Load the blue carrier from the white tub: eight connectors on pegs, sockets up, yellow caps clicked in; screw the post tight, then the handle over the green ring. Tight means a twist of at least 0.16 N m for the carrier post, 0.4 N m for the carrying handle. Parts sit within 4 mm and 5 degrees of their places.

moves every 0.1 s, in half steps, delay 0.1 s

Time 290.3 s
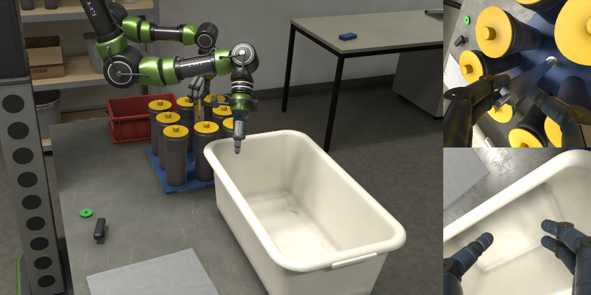C530 R516674564499600500509500600061t500461645i512539647m488538646e432629589 L482689665473587459545549575018t500517643i512483645m488480646e404625688

hold
R485502506499502498500t500497500i500502500m500503500 Lt500490496i500508497m500511496
R463510516499506498500 L504494499t500501500i500500501m500501500
R433520532499512496500i500502500 Lt500502500i500498500m500499500
R404530546498518494500 L506492498t500503500i500497500m500498500
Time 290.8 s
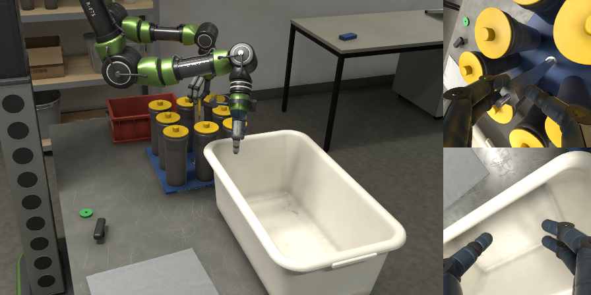C530 R514674565500600500510500600064t500459645i512540647m488540646e430630589 L482689665472587459545549574019t500517643i512483646m488479646e404625688

R383536553498522494500 L503480497t500503500i500497499m500497499
R370540557498524494500 L502458499t500508501i500491500m500492500
R367546555497524497500 L494436502t500516502i500484500m500488500
R366552552497522497500 L488418509501500497500
